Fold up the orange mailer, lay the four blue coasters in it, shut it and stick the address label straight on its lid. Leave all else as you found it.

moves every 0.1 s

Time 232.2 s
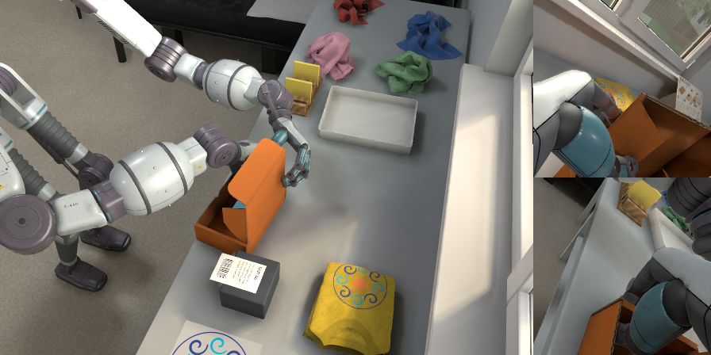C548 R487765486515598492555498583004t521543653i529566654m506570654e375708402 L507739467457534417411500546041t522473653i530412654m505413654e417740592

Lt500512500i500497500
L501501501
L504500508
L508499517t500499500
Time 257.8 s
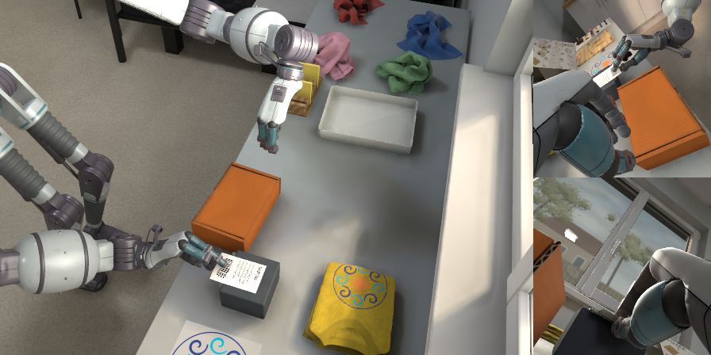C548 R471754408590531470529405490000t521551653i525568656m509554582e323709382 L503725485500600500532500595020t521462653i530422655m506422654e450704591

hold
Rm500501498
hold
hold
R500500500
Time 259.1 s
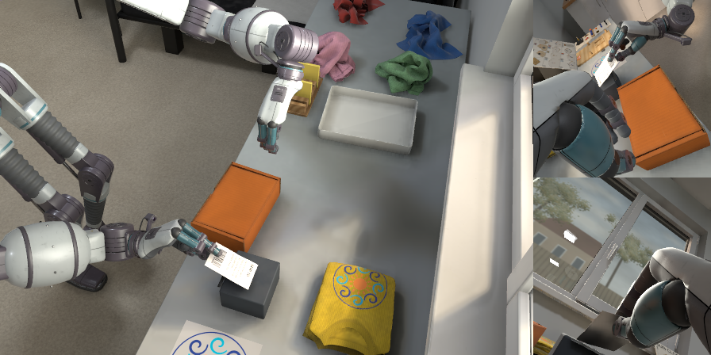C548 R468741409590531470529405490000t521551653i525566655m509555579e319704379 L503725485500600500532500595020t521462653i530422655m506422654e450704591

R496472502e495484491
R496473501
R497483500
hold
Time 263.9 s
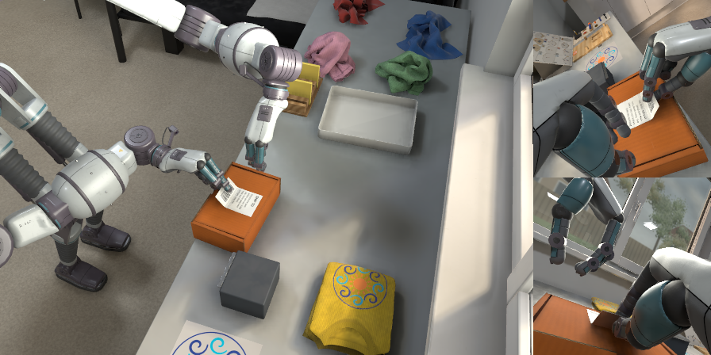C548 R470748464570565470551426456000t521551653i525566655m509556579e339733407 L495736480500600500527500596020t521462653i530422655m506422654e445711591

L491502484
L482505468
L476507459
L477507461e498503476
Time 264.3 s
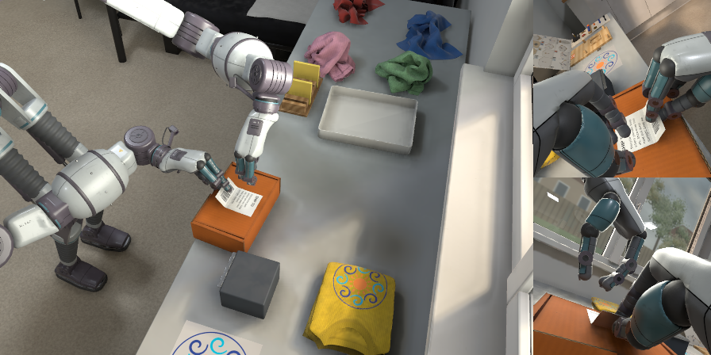C548 R470748464570565470551426456000t521551653i525566655m509556579e339734407 L488738467500600500527500596020t521462653i530422655m506422654e444713584

L480510467
L485513475
L491519486
Rt503510497 L495520495
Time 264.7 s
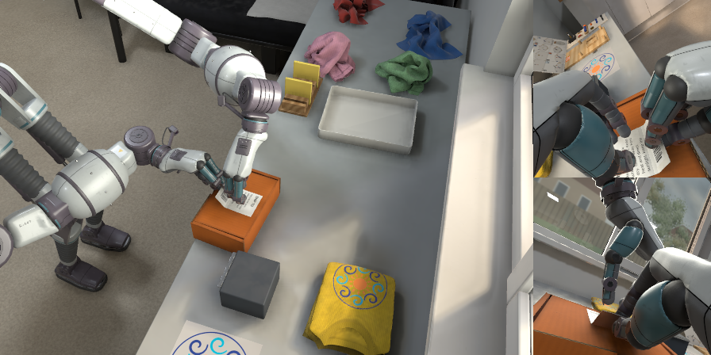C548 R470749463570565470551426456000t521551653i525566655m509556579e339733407 L483745458500600500527500596020t521462653i530422655m506422654e443715577

L498517500
L500511501
L500508500
L500508500
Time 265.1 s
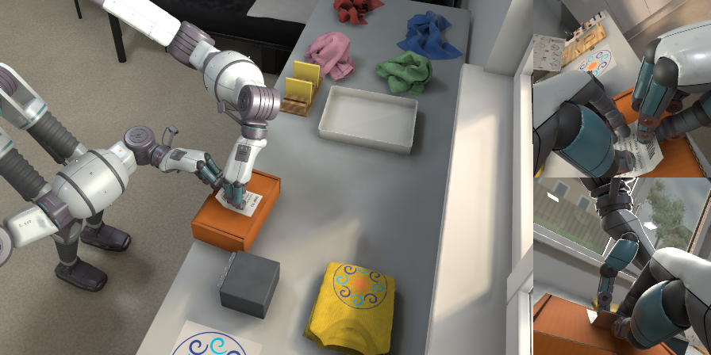C548 R470748464570565470551426456000t521551653i525566655m509556579e339733407 L482750458500600500527500596020t521462653i530422655m506422654e441717577

L500509500
L500508501
R500499501 L500507501i500499500
hold
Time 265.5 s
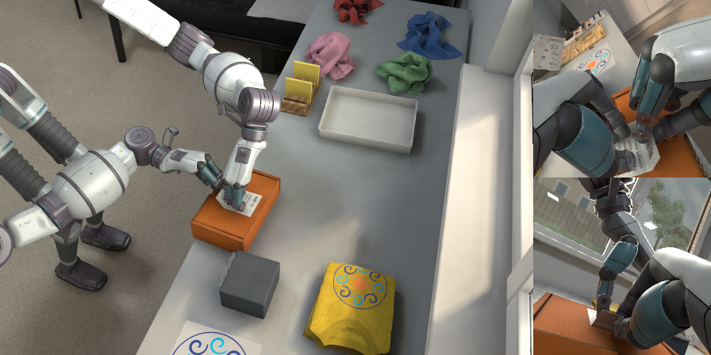C548 R470749463570565470551426456000t521550653i525565655m509556579e339733407 L482751458500600500527500596019t522462653i530422655m506422654e441718577

hold
R500497500t502506498i501495498
R501496500t499500500i500499500
R502494499t500499500i500501500 Lt499501500i500499500
R502494499i500501500
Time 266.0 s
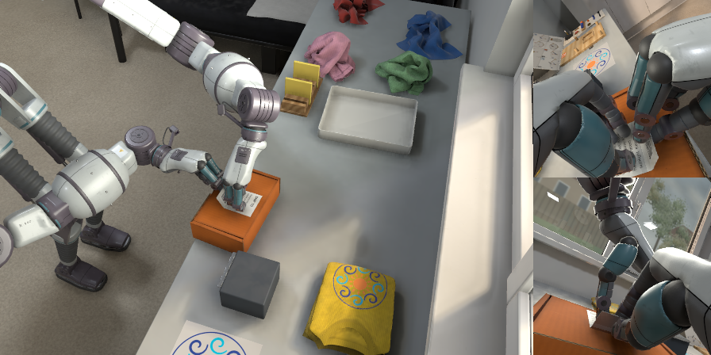C548 R471748463570565470551426456000t521547654i525565655m509556579e339733407 L482751458500600500527500596019t522462653i530422655m506422654e441718577

R502494498t501501499i500502500
R502494498t501502499i500503500 Lt499501500
R501495498t501499499i499506500m500500501
R501495499t501496498i499509500m500499506
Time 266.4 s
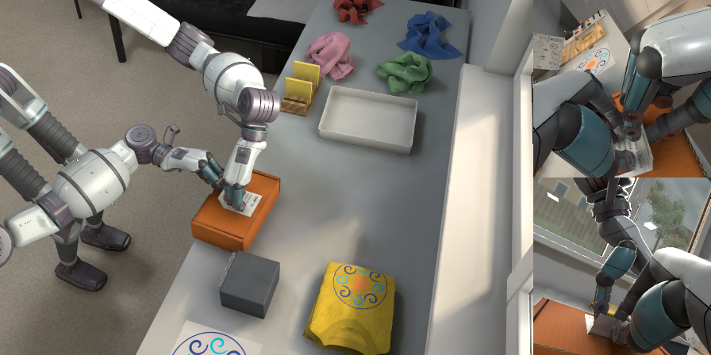C548 R472746463570565470551426456000t521542654i525568655m509556579e340733406 L482751458500600500527500596020t522462653i530422654m506422654e441718577

R499496500t500493498i498511500m500497506e502497498 Lt499501500
R497498501t501493498i499509500m500499509e501498498
R494498502e498500499
R493498504m500501506e497501500
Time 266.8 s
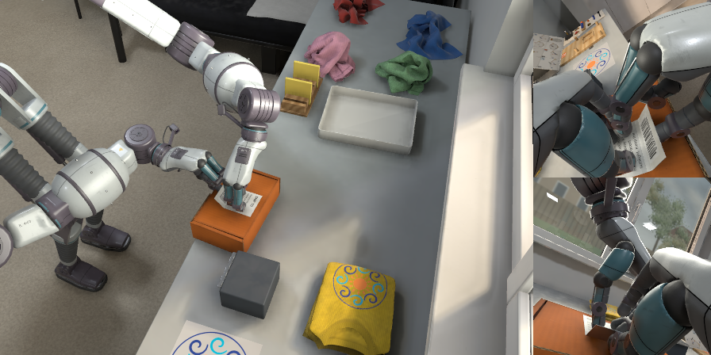C548 R471746462570565470550426456016t521530653i523580655m509554588e340732406 L482751458500600500527500596020t522462653i530422654m506422654e441718577

Rt501503498m500500503 Lt498501500
R497498502t501504499m500500503 Lt497501500
Rt501505499
Rt501506499 Lt498499500i500501500
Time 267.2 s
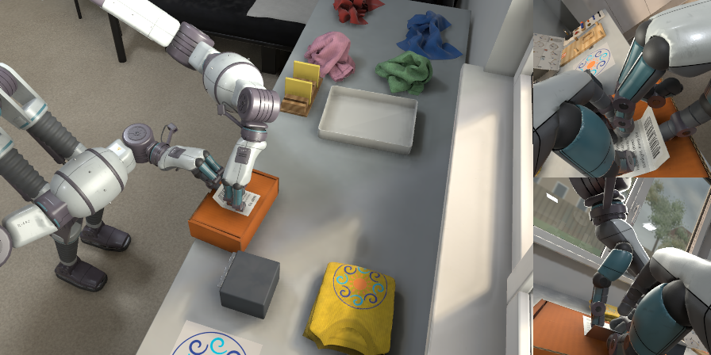C548 R470745463570565470550425456016t522531652i523580655m509554592e339732406 L482751458500600500527500596020t523462653i530422654m506422654e440718577

Rt500506499 Lt499495499i500503499m500501500
Rt500506500 Lt499494499i500504499
Rt500506500
Rt500506500 Li500501500
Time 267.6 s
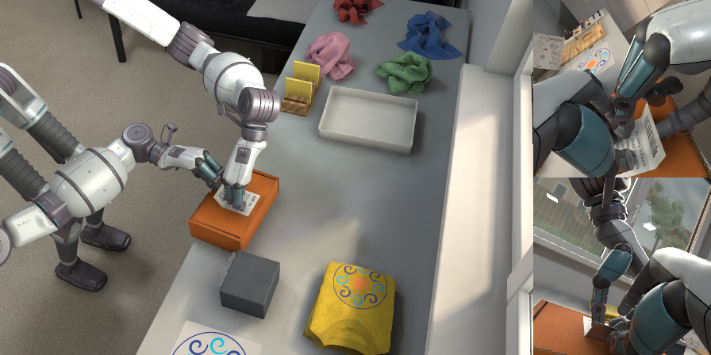C548 R470745463570565470550425456012t522535653i523580655m509554593e339732406 L482751458500600500527500596016t523460653i530426653m506423654e441718577

Lt499497499
Lt499499499i500499500
Lt499500500i500498500
R497500501t499502500 Li500498501
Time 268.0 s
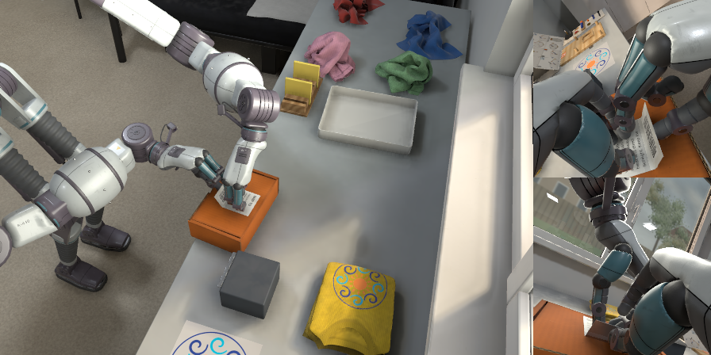C548 R470745463570565470550426456010t522537653i523580655m509554593e339732406 L482751458500600500527500596015t523460652i530425653m506423653e441718577

R494500503t499501500
R491499504 Lt499499500
R490498505t499502499 Li500499500
R491498504 Lt498500500
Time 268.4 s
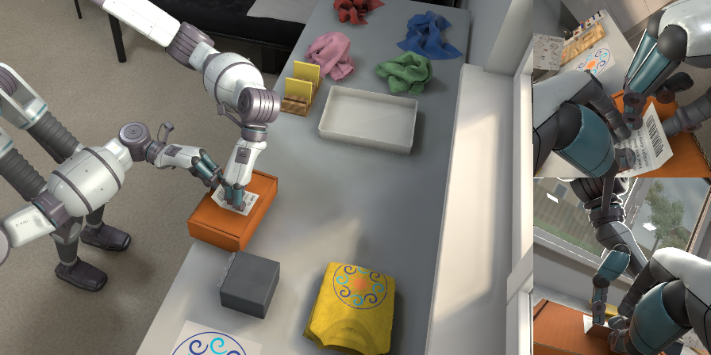C548 R467745464570565470550426456012t521535654i523580655m509554593e337733406 L482751458500600500527500596014t523459652i530425654m506423654e441718577

R495498503 Li500498500
Lt498502501m500499501
Rt501499500 Li500498501
hold
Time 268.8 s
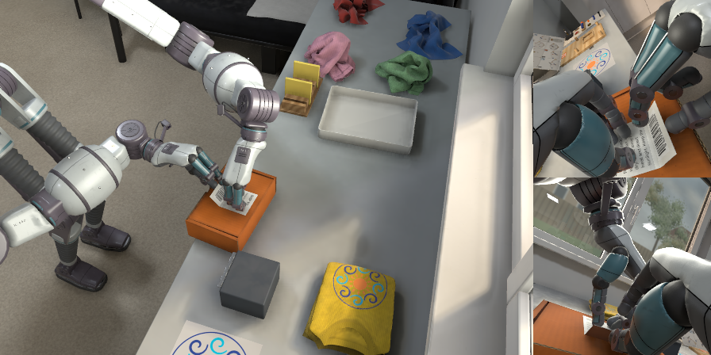C548 R465745465570565470550426456010t521537653i523580655m509554593e337733406 L482751458500600500527500596014t523458653i530424654m506423654e440718577

hold
R501501499 Lt498503500
R502502499
hold
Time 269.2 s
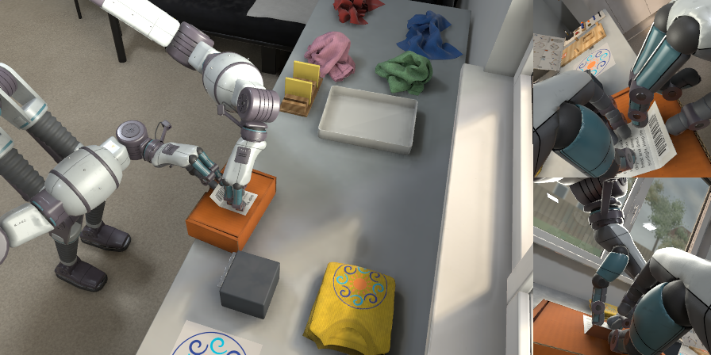C548 R466745465570565470550426456011t522536653i523580655m509554593e337733406 L482751458500600500527500596015t523460652i530424654m506424654e440718577

hold
hold
R499500501
R497500501
R494500503e499499499
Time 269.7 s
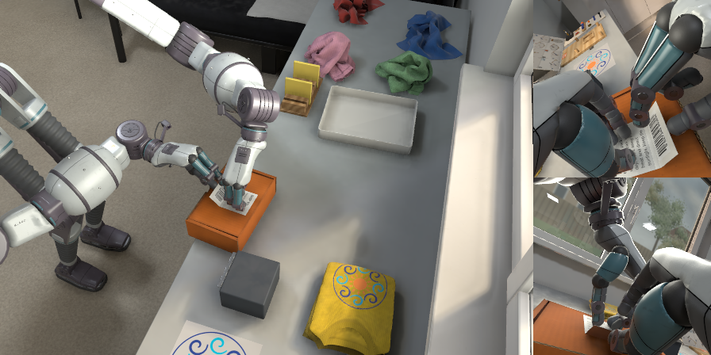C548 R465745465570565470550426456011t522536653i523580655m509554593e337733406 L482751458500600500527500596015t523460652i530424654m506424654e440718577

R493500503 Lt499502501
R496500502
hold
hold
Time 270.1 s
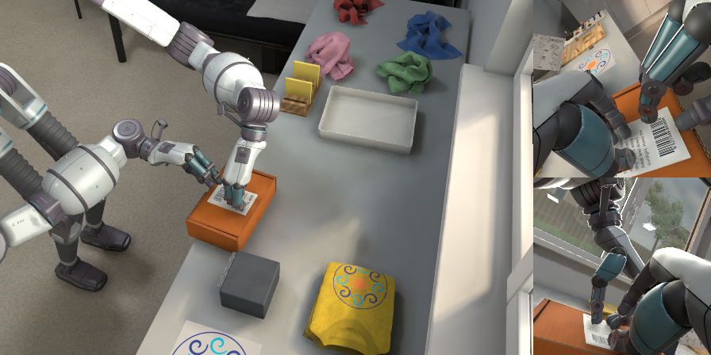C548 R463745466570565470550426456011t522536653i523580655m509554593e336733406 L482751458500600500527500596015t523459653i530424654m506423654e440718577

R494499503 L500500501
R486498506 L501496501
R482496506 L502495499
R480493504e491499496 L504496498i500499500m500499500
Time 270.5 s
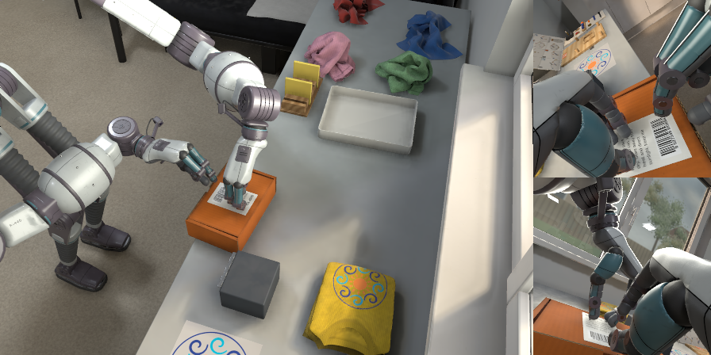C548 R458744468570565470551426456011t522536653i523580655m509554593e333734406 L483750458500600500527500596018t522461653i530423655m506423654e441717577

R478488498e490494490 L503502498
R477483491e486490486 L503506499
R477480487e483488483 L501507499
R477479486e483486483 L500506499
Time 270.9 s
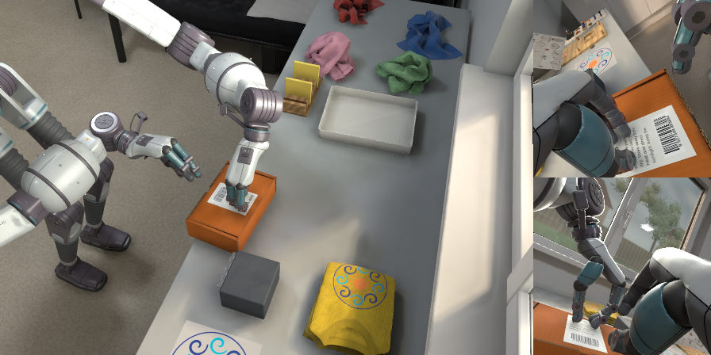C548 R449737466570565470550426456011t522536653i523580655m509554593e328730401 L484751458500600500527500596019t522462653i530422655m506422654e441717576

R477480485e483485482 L500506500t499501500
R478479485e483484482 L500505500
R478480485e484484483 L499501500
R480481487e485484484 L497496502
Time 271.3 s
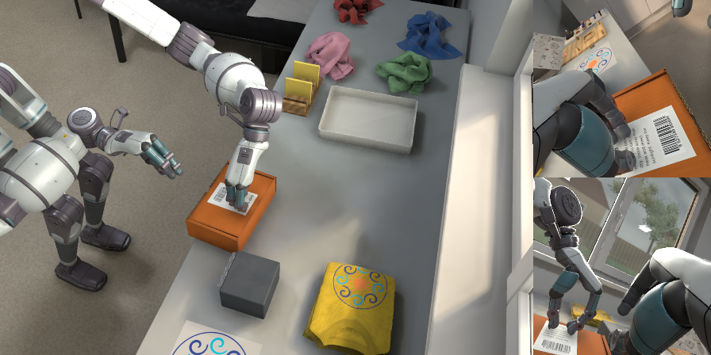C548 R439728459570565470551426456011t522536653i523580655m509554593e320723393 L483751458500600500527500596020t521462653i530422654m506422654e441717576

R487488492 L486495507i500499500
R495494497 L477496511
R499500500 L481504510
L492507504
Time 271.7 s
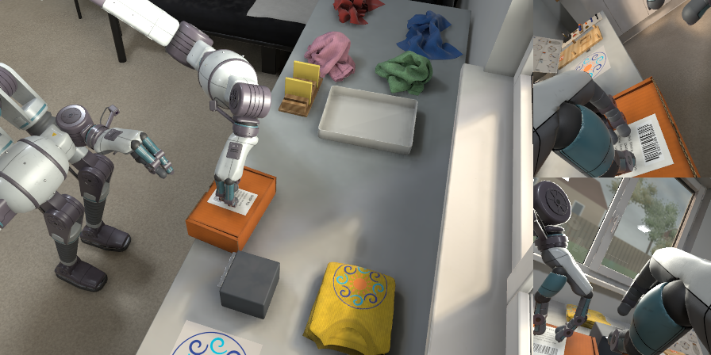C548 R435725457570565470551426456011t522536653i523580655m509554593e318721390 L477750461500600500527500596020t521462653i530421654m506422654e439720582

L498508500
hold
L499500500
L496495502t500499500
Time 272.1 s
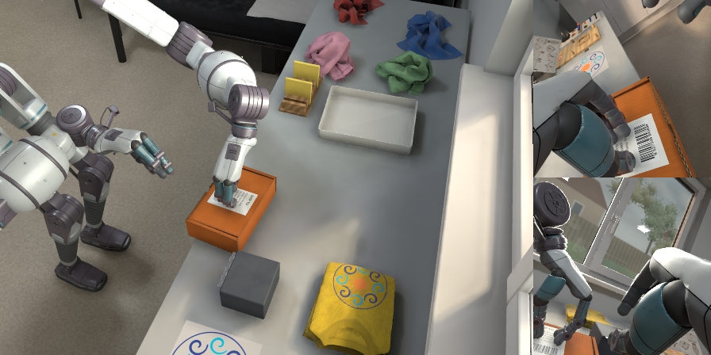C548 R435725457570565470550426456011t522536653i523580655m509554593e318721390 L476751461500600500527500596021t521463653i530421654m506422654e439720582

L486492507
L476494512
L478501511
L488506506
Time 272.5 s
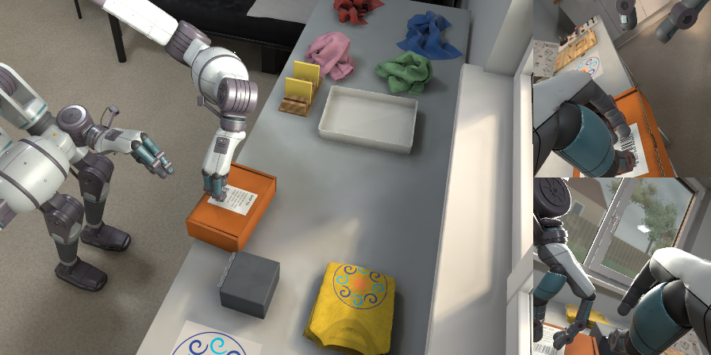C548 R435725457570565470550426456011t522536653i523580655m509554593e318721390 L468749465501600500527500596020t521462653i530421654m506422654e436723587

L496509502
L498509500
hold
L499504500
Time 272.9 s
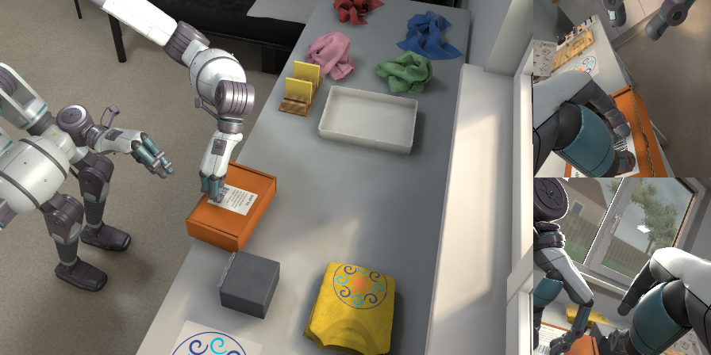C548 R435725457570565470550426456011t522536653i523580655m509554593e318721390 L467751465500600500527500596020t521462653i530421654m506422654e435724588

L500504500
L500502500
L500495500t501500500i500501500
L501486501m499500500
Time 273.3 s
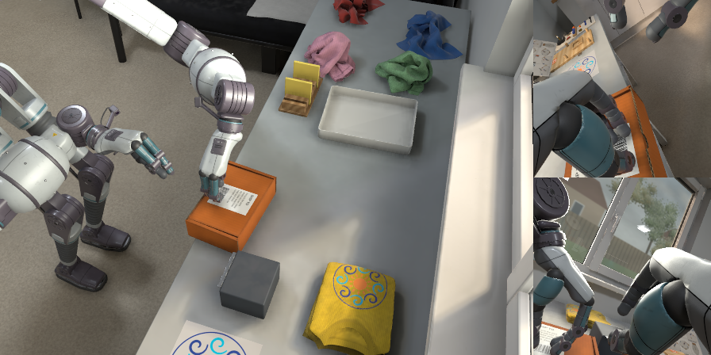C548 R435725457570565470551426456011t522536653i523580655m509554593e318721391 L467750465500600500527500596020t521462653i530422654m506422654e436724588

L502478504
L503476510
L507476522
L512476534500501500500m501500500
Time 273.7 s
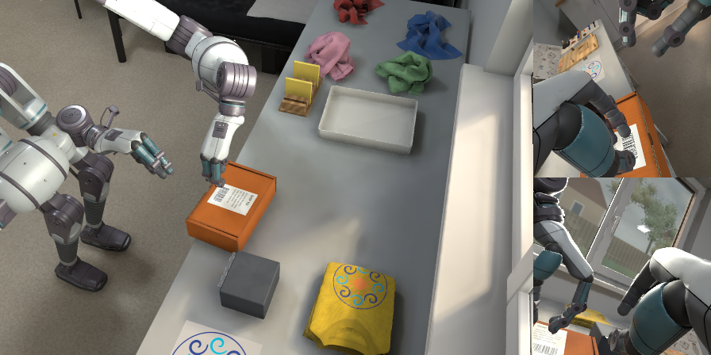C548 R435725457570565470550426456011t522536653i523580655m509554593e318721390 L469740472500600500528500596019t521462653i530422654m505422654e438720592

L515477541
L514478542500501501500
L514478542500501501500
L515478541
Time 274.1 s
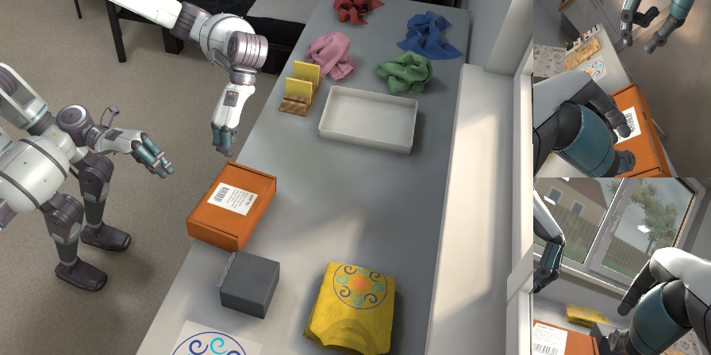C548 R435725457570565470551426456011t522536653i523580655m509554593e318721390 L475730490500600499529501596019t521462653i530422654m506422654e440716605

L515478541501501500500
L514479539
L508487525e503488518
L503495509
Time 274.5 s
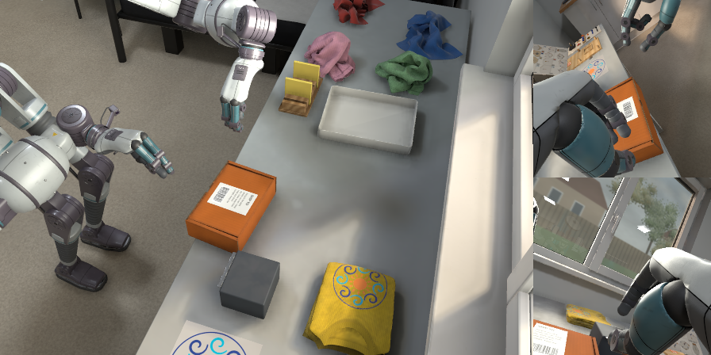C548 R435725458570565470551426456011t522536653i523580655m509554593e318721390 L480723503501600500530500595019t521462653i530422654m506422654e440711616

Li500499500
hold
hold
hold
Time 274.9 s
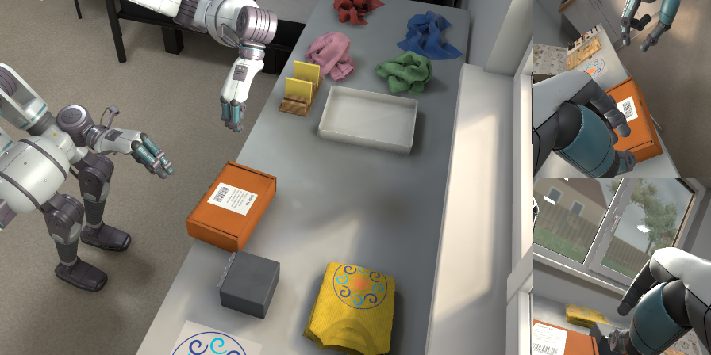C548 R435725457570565470550426456011t522536653i523580655m509554593e318721390 L480723502500600500530500595020t521462653i530422654m506422654e441710616

R500499501
R499499501
hold
hold
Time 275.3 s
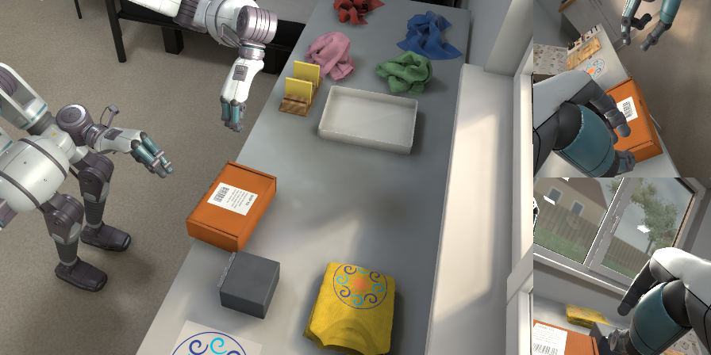C548 R435725458570565470550426456011t522536653i523580655m509554593e318721391 L480723503500600500530500596020t521462653i530422654m506422654e441710616

hold
hold
hold
hold
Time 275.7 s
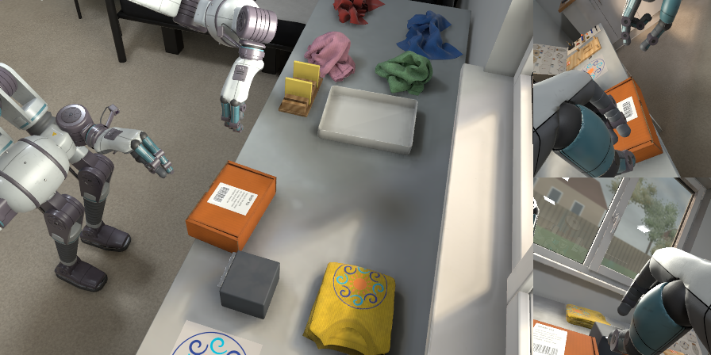C548 R435725458570565470550426456011t522536653i523580655m509554593e318721391 L480723503500600500530500596020t521462653i530422654m506422654e441710616

hold
hold
hold
hold
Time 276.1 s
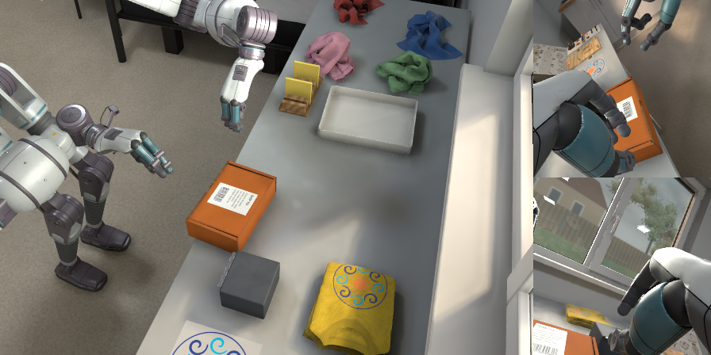C548 R435725458570565470550426456011t522536653i523580655m509554593e318721391 L480723503500600500530500596020t521462653i530422654m506422654e441710616

done
